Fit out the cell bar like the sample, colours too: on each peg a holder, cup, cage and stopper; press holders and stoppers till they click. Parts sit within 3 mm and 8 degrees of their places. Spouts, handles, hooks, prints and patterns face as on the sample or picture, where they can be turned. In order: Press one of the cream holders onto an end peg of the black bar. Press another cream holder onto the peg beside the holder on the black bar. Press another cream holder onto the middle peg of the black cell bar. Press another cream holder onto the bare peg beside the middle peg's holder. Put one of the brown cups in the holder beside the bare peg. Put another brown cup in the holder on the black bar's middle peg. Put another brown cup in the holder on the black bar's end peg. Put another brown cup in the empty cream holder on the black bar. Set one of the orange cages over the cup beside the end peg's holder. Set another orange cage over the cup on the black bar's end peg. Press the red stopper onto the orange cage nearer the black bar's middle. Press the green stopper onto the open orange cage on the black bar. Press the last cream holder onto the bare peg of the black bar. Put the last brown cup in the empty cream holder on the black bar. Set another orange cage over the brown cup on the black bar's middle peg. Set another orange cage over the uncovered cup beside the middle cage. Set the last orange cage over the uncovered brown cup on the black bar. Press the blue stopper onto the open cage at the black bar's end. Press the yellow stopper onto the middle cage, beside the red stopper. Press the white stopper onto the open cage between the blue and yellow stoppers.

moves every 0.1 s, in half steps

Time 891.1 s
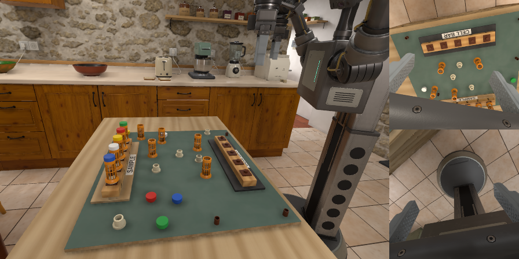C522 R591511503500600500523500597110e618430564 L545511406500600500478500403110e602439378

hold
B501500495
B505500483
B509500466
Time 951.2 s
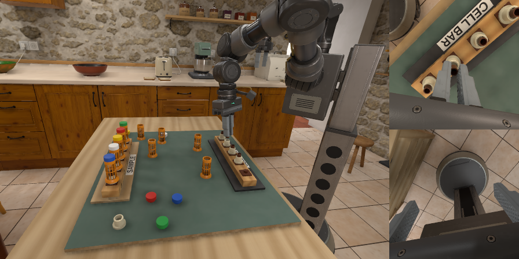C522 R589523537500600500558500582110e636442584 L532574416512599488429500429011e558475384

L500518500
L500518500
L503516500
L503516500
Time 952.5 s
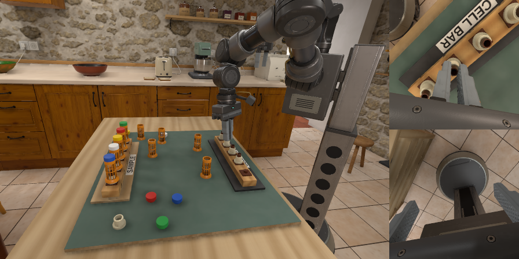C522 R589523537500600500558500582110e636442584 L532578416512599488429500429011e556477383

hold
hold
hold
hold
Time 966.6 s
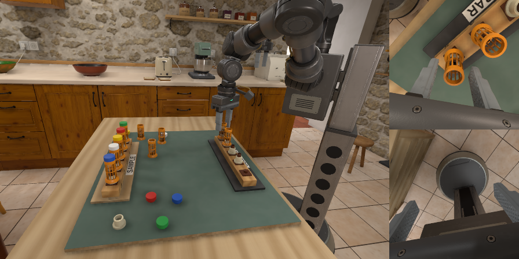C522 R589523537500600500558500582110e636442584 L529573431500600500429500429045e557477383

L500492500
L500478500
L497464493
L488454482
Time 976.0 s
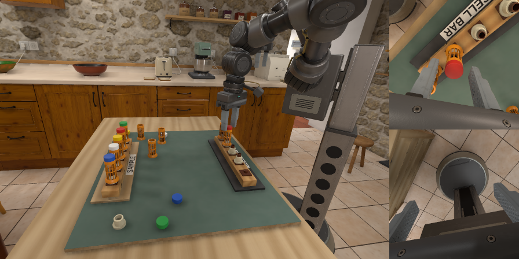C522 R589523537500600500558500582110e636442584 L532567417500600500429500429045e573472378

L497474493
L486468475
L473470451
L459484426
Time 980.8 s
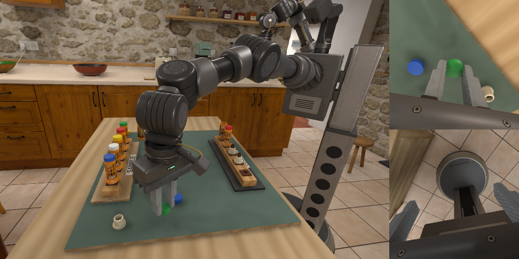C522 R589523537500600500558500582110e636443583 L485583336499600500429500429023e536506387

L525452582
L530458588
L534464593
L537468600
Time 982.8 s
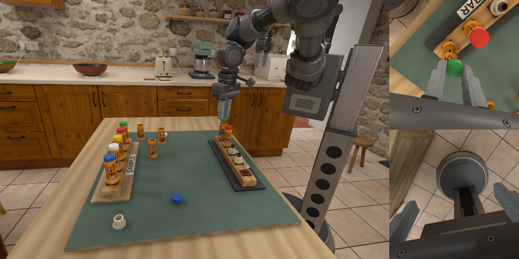C522 R589523537500600500558500582110e636442583 L528562430500600500429499429023e565468385

L508504513
hold
L502500501
hold
L502500501
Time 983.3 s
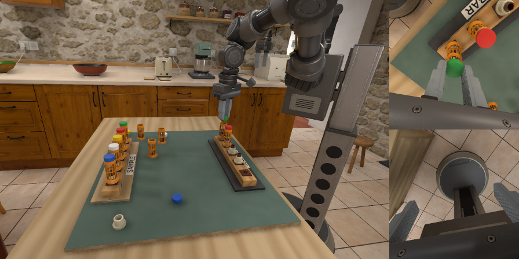C522 R589523537500600500558500582110e636443584 L529563431500600500429500429023e564468385

L500508500
L500516500
L500516500
L500514500
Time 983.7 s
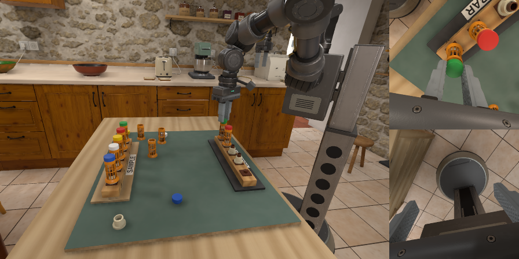C522 R589523537500600500558500582110e636443584 L529565431500600500429500429023e562469385

L502510501
L502506501
L499504502
hold
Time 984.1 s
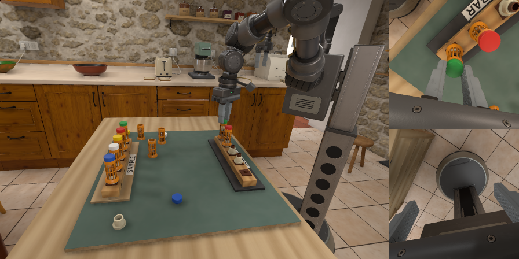C522 R589523537500600500558500582110e636442584 L529566431500600500429500429023e562470385

hold
L500510500
L500516500
L500524500
L500530500
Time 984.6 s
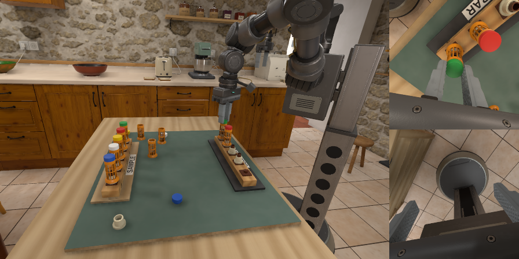C522 R589523537500600500558500582110e636442584 L529566431499600500429499429023e561471385

L498530499
L498526499
L498514499
L498502499
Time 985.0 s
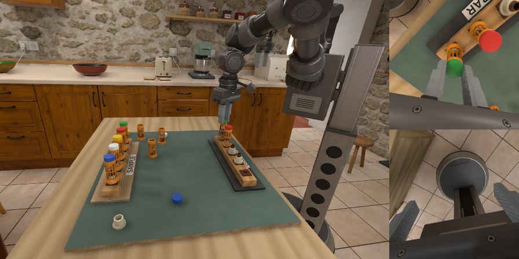C522 R589523537500600500558500582110e636443584 L529567431499600500429499429023e561471385

L498500499
L500500500
hold
hold
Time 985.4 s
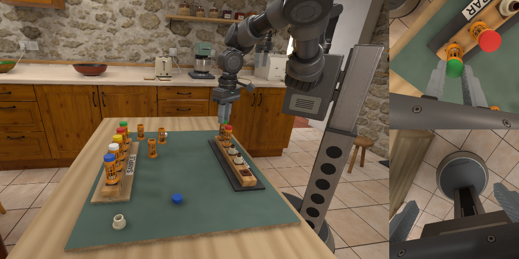C522 R589523537500600500558500582110e636443583 L529567431500600500429500429023e561471385

L500500500500500500518
hold
hold
hold
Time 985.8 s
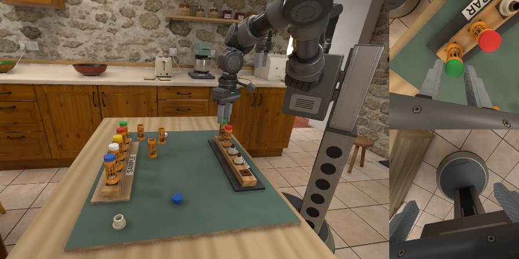C522 R589523537500600500558500582110e636443584 L529567431500600500429500429039e561471385

hold
hold
hold
L500490500
L498480496500502500500
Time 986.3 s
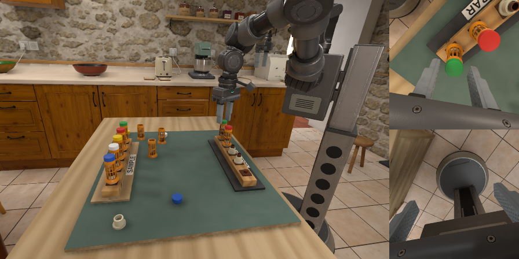C522 R589523537500600500558500582110e636443584 L529565431500600500429500429041e562470385

L494474478500506500500
L488476455500510500500
L479480430500516500500
L471484413498520499500
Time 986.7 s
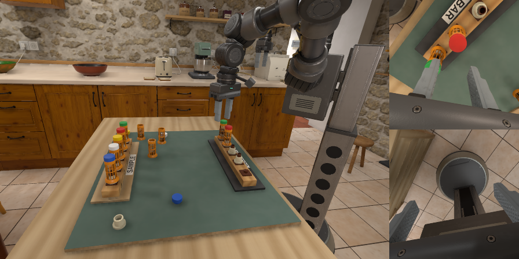C522 R589523537500600500558500582110e636443584 L526561422500600501424500435041e569469382

L468488403498520499500
L468490401499522502500
L468492401499522502500
L470492402497522500500
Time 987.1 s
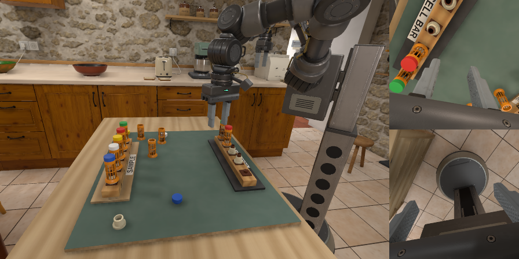C522 R589523537500600500558500582110e636443584 L519558399500600501414500449041e575470379

L467494402497522500500e498492506
L468496408499522502500e491492509
L472498419499518502500
L479498433498514499500
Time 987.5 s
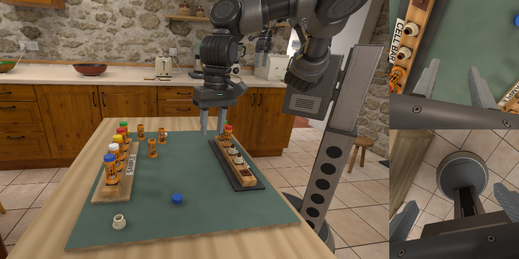C522 R589523537500600500558500582110e636442584 L513558381500600501407500462041e574469380

L487498453498510499500
L491500471499506502500
L495500489499504502500
L500498497
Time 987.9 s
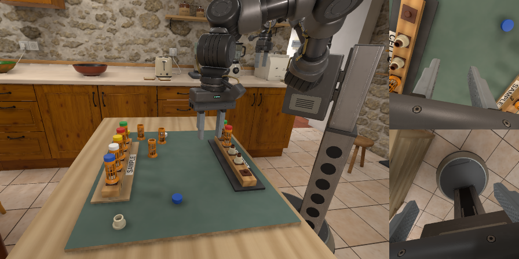C522 R589523537500600500558500582110e636442584 L511558375500600500406500466041e572469380

L500498500
hold
B501500500
B510500500
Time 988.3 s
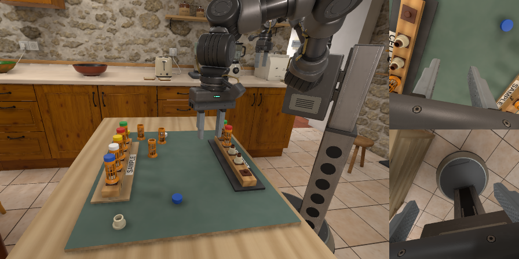C522 R589523537500600500558500582110e636442584 L511557375500600500406500466041e572469381

B525500500
B540500500
B548500499
B546500499
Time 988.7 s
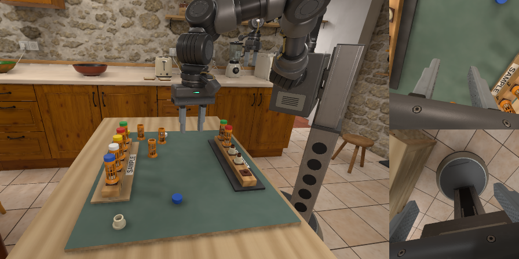C522 R574523548500600500558500582110e624442592 L496558386500600500406500467041e560469389

B538500499
B522500500
hold
hold
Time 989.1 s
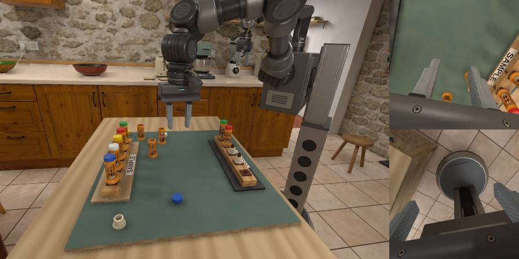C522 R568523552500600500558500582110e615442599 L490558391500600500406500467041e550469396

hold
hold
hold
hold
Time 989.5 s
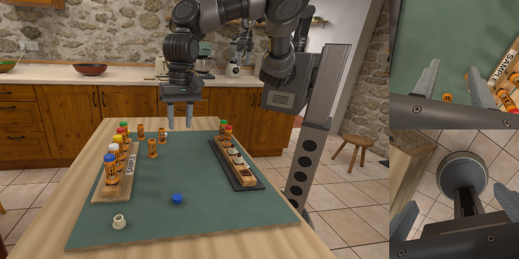C522 R568523552500600500558500582110e616442598 L490558390500600500406500467041e551469395

hold
hold
hold
hold
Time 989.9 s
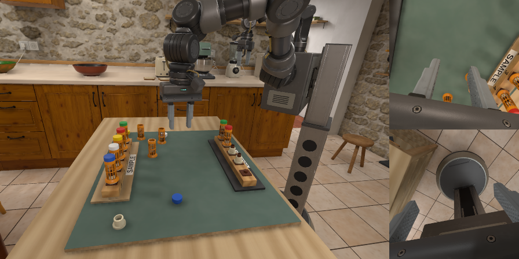C522 R568523552500600500558500582110e616442598 L490557390500600500406500466041e551469395

L493504490498502499497
L487510473497506498500
L477520449494510498500
L468526428491514499500
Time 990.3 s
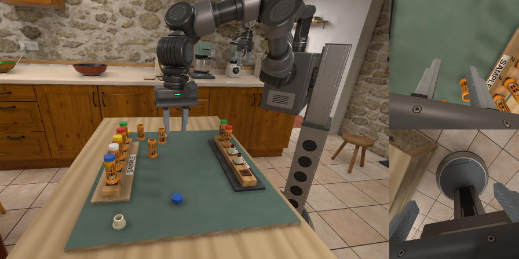C522 R568523552500600500558500582110e616442598 L487560383501600497404500472038e546470396

L460532415491518499500
L456536407488520499500
L454538406487520498500
L452538402487520498500
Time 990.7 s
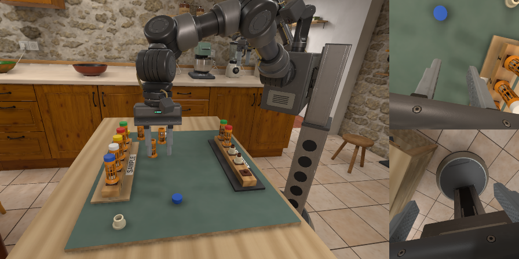C522 R568523552500600500558500582110e616442598 L477568363502599490401501486038e533478399

L453538405488520499500
L454538406487520501500
L455538409489520502500
L457538412489518502500e450592511
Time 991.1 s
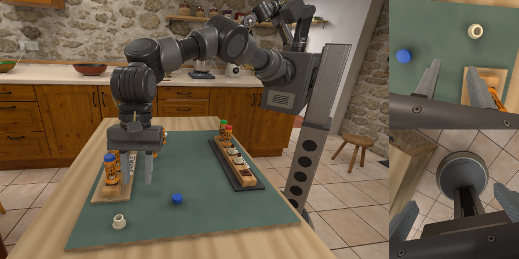C522 R568523552500600500558500582110e616442598 L468576344501598482400501499038e519495402

L462536423489516502500
L468532435490514503500
L475526453493510503500
L487518471496506502500
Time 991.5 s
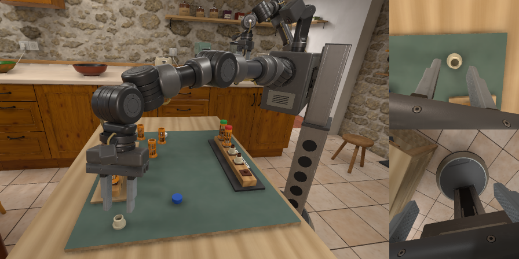C522 R568523552500600500558500582110e616442598 L462582332499597476400501508038e514515402

L495510487499504502500
hold
hold
hold
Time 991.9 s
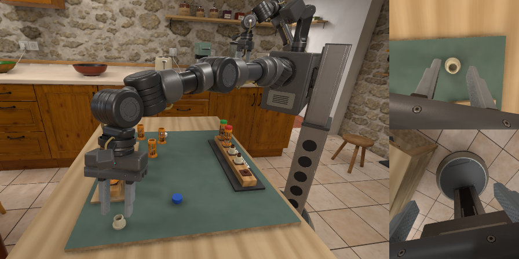C522 R568523552500600500558500582110e616442598 L462583331498597476400500509038e515519400

L498516499
L500530500
L501532498
L499524502
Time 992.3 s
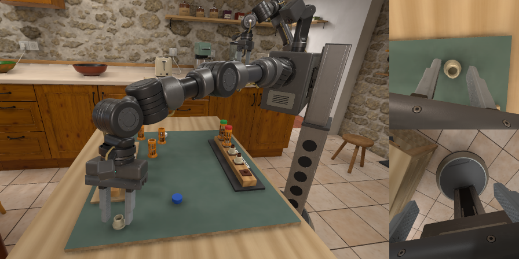C522 R568523552500600500558500582110e616442598 L462588330498597476400500509038e515522400

hold
hold
L500500500
hold
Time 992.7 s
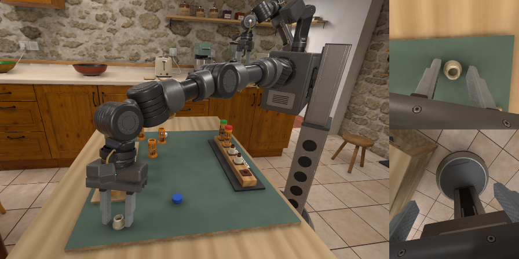C522 R568523552500600500558500582110e616442598 L462590331498597476400500509038e515523400

hold
L500498500500500500462
hold
hold
hold
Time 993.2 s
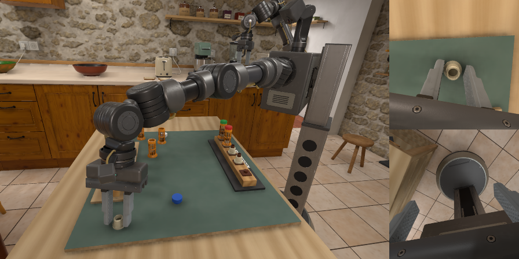C522 R568523552500600500558500582110e616442598 L462589330498597476400500509023e515524399

hold
hold
L502498501
L502488501
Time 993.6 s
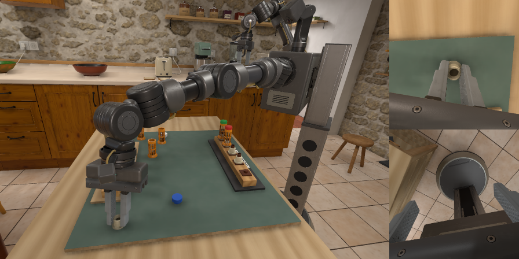C522 R568523552500600500558500582110e616442598 L462589330498597476400500509018e515523400

L504476505
L513472509e498432506
L522474514e504422505
L527478514e509426504
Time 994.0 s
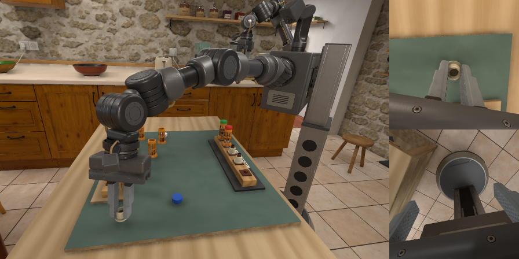C522 R568523552500600500558500582110e615442598 L464585332498597476400500510018e515512401

L528480515e513434502
L528480515
L543478526
L568476539e549390503
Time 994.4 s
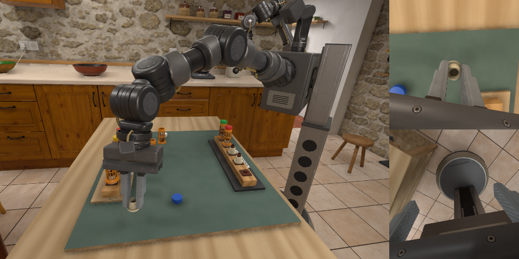C522 R568523552500600500558500582110e616442598 L469581335498597476400500510018e520497401

L590476550
L602480553
L601488555
L596496554
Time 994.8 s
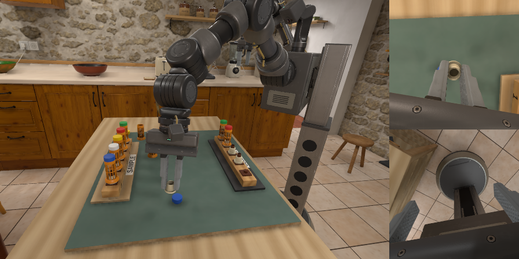C522 R568523552500600500558500582110e615442598 L491576346497597475400499509018e534474401

L594498555
L595498556
L598498556
L596500554
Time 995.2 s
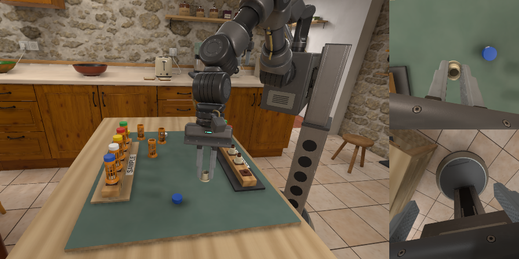C522 R568523552500600500558500582110e615442598 L508576356497597476400500509018e547462403

L595502553e548460515
L593504552e546464515
L587504547e543472511
L574504541e539478508
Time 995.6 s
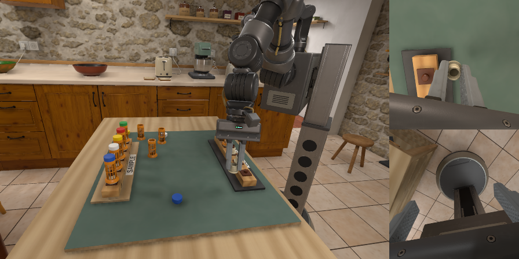C522 R568523552500600500558500582110e616443598 L530577368498597476400500509018e557455406

L553502528
L535502520
L517502510
hold
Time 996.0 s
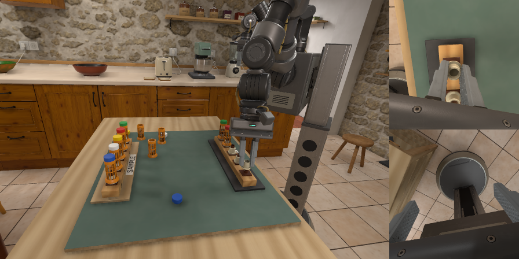C522 R568523552500600500558500582110e616443598 L539577373498597476400500509018e562453406

hold
L500500500
L500506500
L501514498
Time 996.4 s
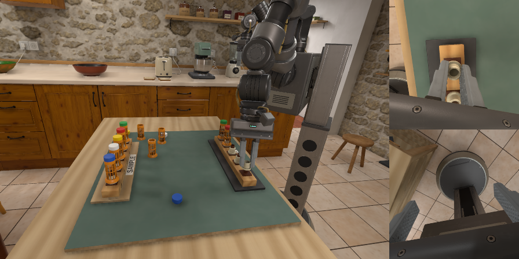C522 R568523552500600500558500582110e616443598 L539578373498597476400500509018e561453406

L501518498
L501520498
L500520500
L498526499
